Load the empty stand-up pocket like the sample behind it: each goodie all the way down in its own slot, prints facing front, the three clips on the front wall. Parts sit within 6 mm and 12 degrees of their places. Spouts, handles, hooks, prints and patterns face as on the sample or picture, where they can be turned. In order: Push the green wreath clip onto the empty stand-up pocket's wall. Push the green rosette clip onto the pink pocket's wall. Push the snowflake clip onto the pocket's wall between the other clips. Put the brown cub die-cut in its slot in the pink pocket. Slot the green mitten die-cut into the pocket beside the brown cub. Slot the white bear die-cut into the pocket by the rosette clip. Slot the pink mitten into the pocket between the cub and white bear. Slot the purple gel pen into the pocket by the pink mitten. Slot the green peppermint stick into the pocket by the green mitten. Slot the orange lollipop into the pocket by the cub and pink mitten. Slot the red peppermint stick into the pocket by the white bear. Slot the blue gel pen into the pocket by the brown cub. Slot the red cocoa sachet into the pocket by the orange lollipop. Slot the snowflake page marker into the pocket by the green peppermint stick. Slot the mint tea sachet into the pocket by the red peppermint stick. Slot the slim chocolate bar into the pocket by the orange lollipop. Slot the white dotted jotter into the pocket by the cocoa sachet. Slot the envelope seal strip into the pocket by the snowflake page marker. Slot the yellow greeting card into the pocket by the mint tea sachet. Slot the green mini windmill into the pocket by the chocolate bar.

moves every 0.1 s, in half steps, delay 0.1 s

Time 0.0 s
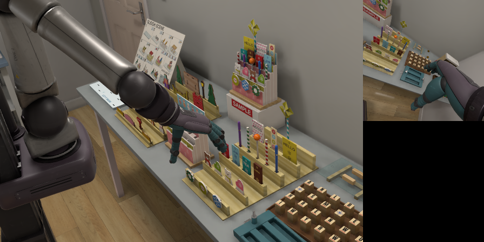C531 R489643450500600500593500536096t515488623i521606624m504606625r487607622l472604602e401540469

hold
B505501500
B516502500
R501500502 B526504500
B526504499
B515503499
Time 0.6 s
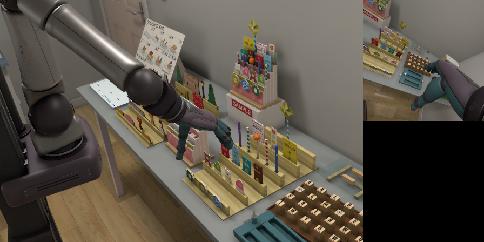C531 R494643453500600500593500536096t515488623i521606624m504606625r487607622l472604602e406540472

hold
hold
hold
hold
hold
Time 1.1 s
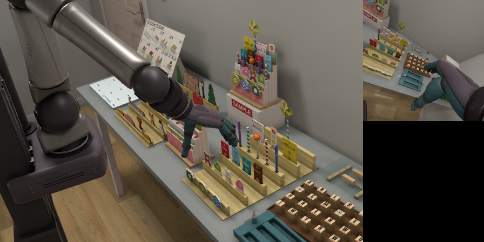C531 R496643454500600500593500536096t515488623i521606624m504606625r487607622l472604602e409540474

hold
hold
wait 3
Re504494495
Re507488489
R498502501e511480484
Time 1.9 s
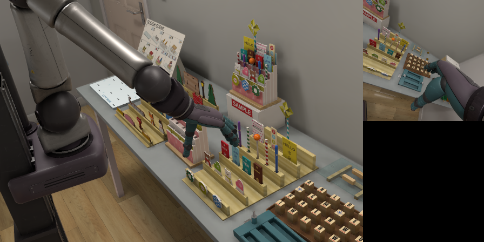C531 R497643454500600500593500536096t515488623i521606624m504606625r487607622l472604602e409540474

Re514476482
Re516474478
Re518470474
R499500498e520466470
Re521464466
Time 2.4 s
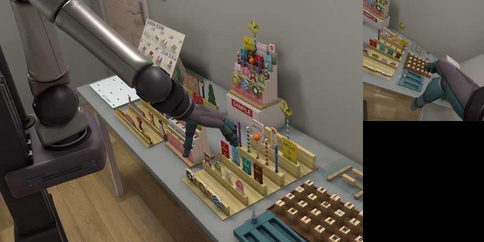C531 R497644455500600500593500536096t515488623i521606624m504606625r487607622l472604602e412535470

Re523464462
Re524464459
Re523464457
Re524466456
Re522468453
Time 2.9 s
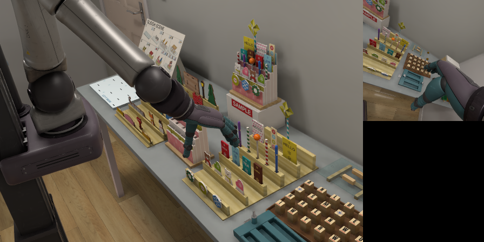C531 R497644454500600500593500536096t515488623i521606624m504606625r487607622l472604602e416527462

Re520472451
Re519474450
Re518478448
Re515480448
R498498501e512484450
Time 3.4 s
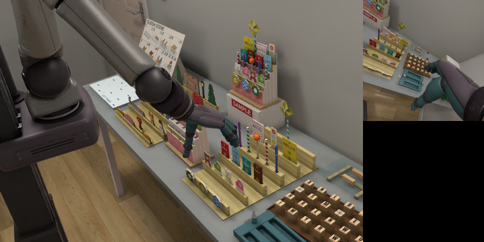C531 R497644454500600500593500536096t515488623i521606624m504606625r487607622l472604602e421521452

Re507488457
Re506492465
R498498501e504494472
Re502496480
hold
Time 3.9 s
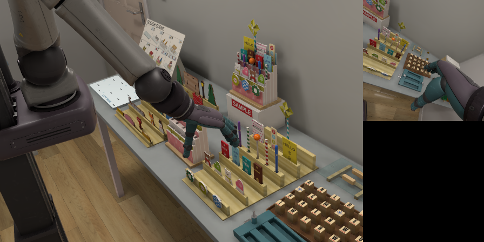C531 R496644454500600500593500536096t515488623i521606624m504606625r487607622l472604602e423519443

hold
hold
hold
Rm500498500
Ri498500500m500481499r500489501l500498501
Ri496500500m500456485r500458494l502476507
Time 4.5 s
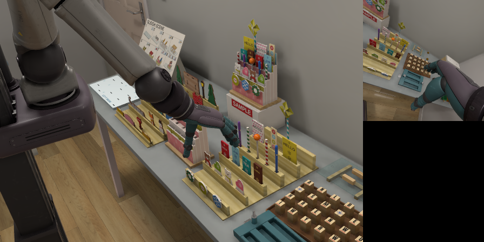C531 R497644454500600500593500536096t515488623i521606624m504605625r487606622l472604602e423519442

Ri495500500m502445462r502437467l506446496
Rm502459456r503449448l507439468
Ri498500500m502482469l505461455
Rl501489465
Rm500499494r500500495l500500486
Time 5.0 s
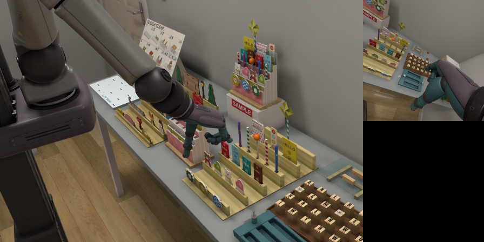C531 R497644454500600500593500536071t515488623i516605624m506544580r490539572l479537570e423519442

Rt500501500i500499500m500500495r500501495l500501493
R496502505498502504500t500512501i500489501
R495510514497506510500t500514501i500488501
R492522526495514519500t500515501i500485501
R489534539492520526500t500513500i500486500
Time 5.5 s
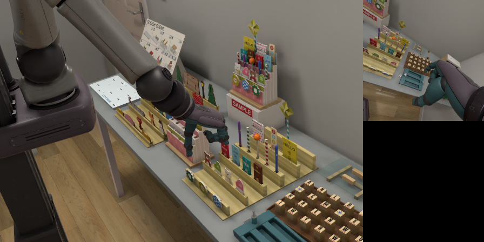C531 R496645455497600499594503534054t515500624i516594625m506543574r490540566l478539559e425518443

R488538547488524530500t500513500i500487500
R486540551486524531500t500513500i500488500
R485538549484524528500t500512500i500488500
R487538548482522526500t500510500i500488500
R485540549481522525500t500509500i500488500
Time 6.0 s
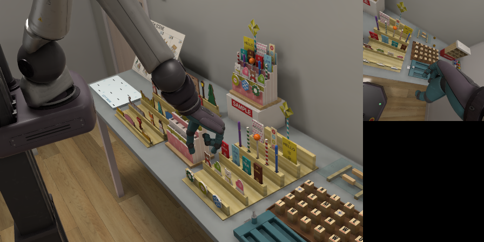C531 R493653465475597493595526517024t515519624i516573625m506543574r490540566l478539559e441516465

R485542552480520523500t500509500i500496500
R482548562478522520500t500508500i500495500
R478556573472520516500t500504500
R475564585472516509500t500503499i500496499
R470570599473508501500t501514496i502485496m500500498r500500498l501501498
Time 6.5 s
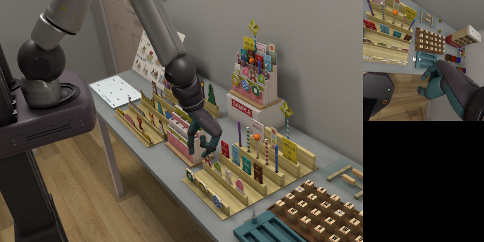C531 R489663477459590484591541497009t515530625i516564626m506543574r490540566l478539559e455523501

R468570603481498489500t500505499i500495499m500501500r500500499l501500500
R466566600490490480500t501510497i501490497m500500498r500500498l500501498
R467558589499482476500t499493502i498508502m500500502r500500501l500500501e542518453
R471550580508474471500e557522420
R474542578515470471500e562536417
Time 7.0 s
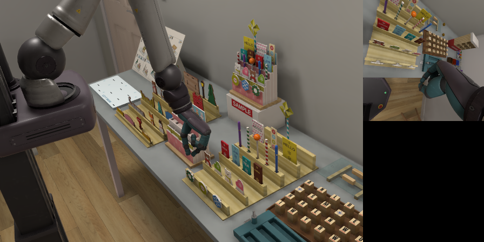C531 R483677497468591473595532496000t515536623i516557624m506543574r490540565l479539558e459534520

R478536576521468471500e561546422
R477530568525468473500e558556435
R477528561527468476500e556562444
R474526555528466478500e552568450
R475526552528466481500e549572452
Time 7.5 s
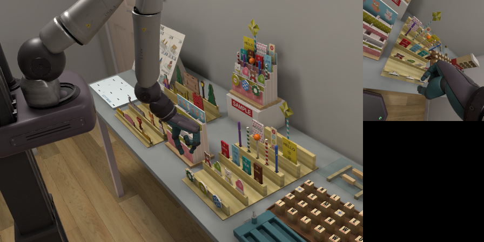C531 R479685512492598482597512522007t515531624i515562625m506544575r490540566l479539559e471543506

R474522548528470484500
R478518540524474489500
R482514529519480492500
R488510520514484495500
R491506512510490497500
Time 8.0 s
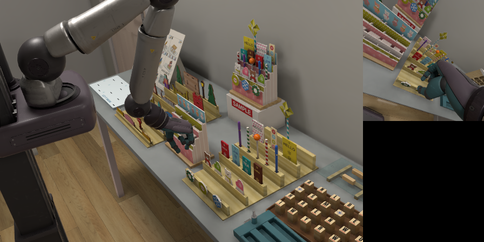C531 R475689522504600499591497542007t515531624i515562625m506544575r490540566l479539559e479556498

hold
hold
R499500498
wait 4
R498498497
hold
hold
hold
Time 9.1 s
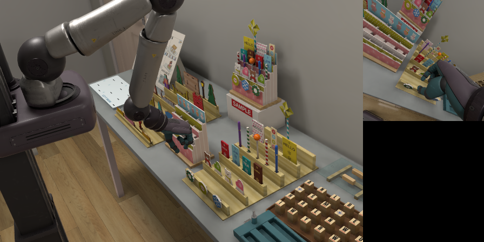C531 R474690523504600503589495544007t515531624i515562625m506544575r490540566l479539559e480559496

R502516499
R506534501
R511560504
R515576506
R516582508
R515578506
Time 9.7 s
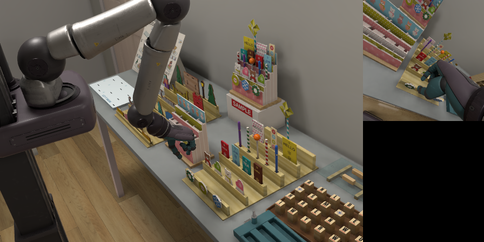C531 R476698524504600503589495544007t515531624i515562625m506544575r490540566l479539559e483568497

R510560503
R506542501
R502522499
hold
hold
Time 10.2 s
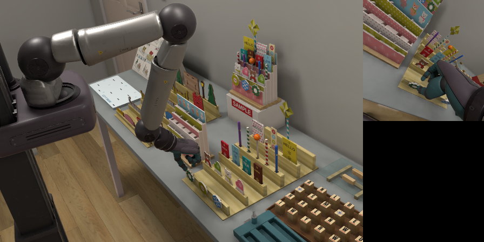C531 R478711525504600503589495544007t515531624i515562625m506544575r490540566l479539559e485580498

hold
R499512498
R499526498
R497528500
R497520500t500505500i500496500
